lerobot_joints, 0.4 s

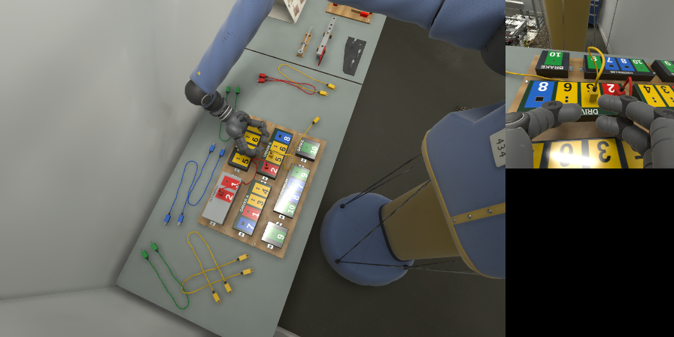R joints 79 48 -122 79 -69 52 59, 572 -361 931, -60 56 -57, 62 78 10, 19, tips 0 -22 158, 15 20 160, -15 19 160. Torso joints 939. Base. Camera 627 86 2005, 0 -32 -95, -99 16 -5
{"j1.pos": 79.5, "j2.pos": 47.8, "j3.pos": -122.0, "j4.pos": 78.8, "j5.pos": -69.0, "j6.pos": 52.5, "j7.pos": 59.4, "grip.pos": 12, "thumb_x.pos": 0.0, "thumb_y.pos": -21.8, "thumb_z.pos": 158.2, "index_x.pos": 15.2, "index_y.pos": 19.6, "index_z.pos": 160.3, "middle_x.pos": -15.2, "middle_y.pos": 19.5, "middle_z.pos": 160.1, "t1.pos": 939.0, "forward.pos": 0.0, "left.pos": 0.0, "turn_left.pos": 0.0}

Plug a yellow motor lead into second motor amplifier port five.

{"j1.pos": 81.2, "j2.pos": 45.9, "j3.pos": -125.0, "j4.pos": 73.9, "j5.pos": -72.2, "j6.pos": 56.0, "j7.pos": 54.2, "grip.pos": 13, "thumb_x.pos": 0.0, "thumb_y.pos": -22.3, "thumb_z.pos": 158.6, "index_x.pos": 15.2, "index_y.pos": 19.6, "index_z.pos": 160.4, "middle_x.pos": -15.2, "middle_y.pos": 19.4, "middle_z.pos": 160.2, "t1.pos": 939.0, "forward.pos": 0.0, "left.pos": 0.0, "turn_left.pos": 0.0}
